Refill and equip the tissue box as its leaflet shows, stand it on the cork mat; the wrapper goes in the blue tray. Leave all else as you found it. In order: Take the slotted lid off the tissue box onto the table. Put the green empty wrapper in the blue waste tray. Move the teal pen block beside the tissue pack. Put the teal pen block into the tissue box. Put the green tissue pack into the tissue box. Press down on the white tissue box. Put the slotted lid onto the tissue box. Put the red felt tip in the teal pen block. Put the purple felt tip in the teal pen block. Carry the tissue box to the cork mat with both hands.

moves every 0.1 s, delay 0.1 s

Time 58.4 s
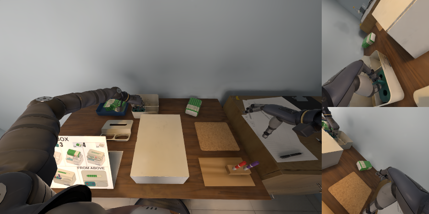C545 R601594319496598517478482596096t515488623i521606624m504606625r487607622l472604602e636552213 L457646392500596526401504485010t515468625i523447627m506441625r490457556l478458551e400567315 E512546

L500469500t500505500i500487499r500502507l501502506
L500458499i501494499m501498500l500500503e490475497
L500457499t500499500r500500502l500500503e492475498
L500472500r500500502l500500502
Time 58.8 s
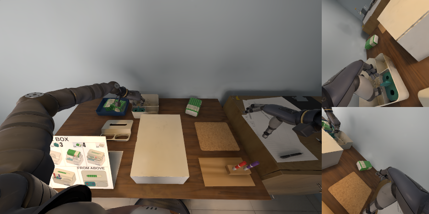C545 R601594319496598517478482596096t515488623i521606624m504606625r487607622l472604602e636552213 L458632392500596527401504485028t516475624i524432625m506432625r490459563l478460556e396558314 E512546

Lr500500502
hold
Lr500500502l501500501
B501500499
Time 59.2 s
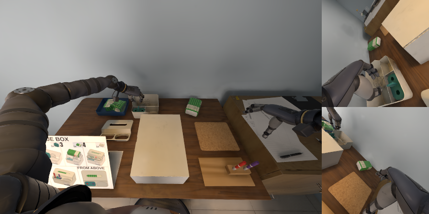C545 R601594319496598517478482596096t515488623i521606624m504606625r487607622l472604602e636552212 L458627392500596526401504485028t515475624i524432625m507432625r490459564l478460558e396557314 E512546

B509500491
Ll500501501 B524499476
R502502502 L502501503 B540499460
B549498452
